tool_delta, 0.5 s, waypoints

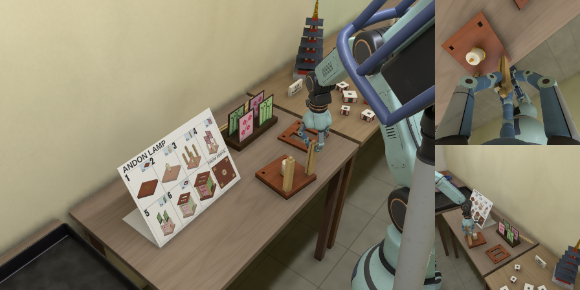R 321 941 1143, 5 100 -1, 93 -5 -37, 27, tips 0 -19 146, 20 11 147, -18 12 147. Base. Camera 1104, -1 63 77, 100 2 0

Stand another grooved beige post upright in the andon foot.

R500495588502505501527t500485501i510506500m487506500 B500500500
